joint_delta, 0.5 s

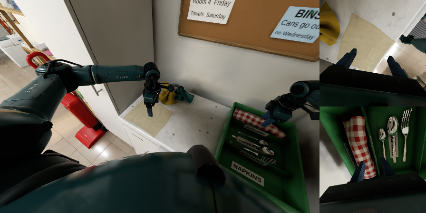R joints 70 49 -75 69 75 -82 -54, 558 -378 121, 6 -3 -100, -96 29 -7, 45. L joints 76 42 -89 100 -101 84 -30, 458 174 133, -1 -1 -100, -100 -2 1, 90. Torso joints 506. Base. Camera 104 24 581, 62 20 -75, 31 -95 0

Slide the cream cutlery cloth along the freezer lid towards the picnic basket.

R472575474651524502594490 L501500500501501501500500 T499 B500500500
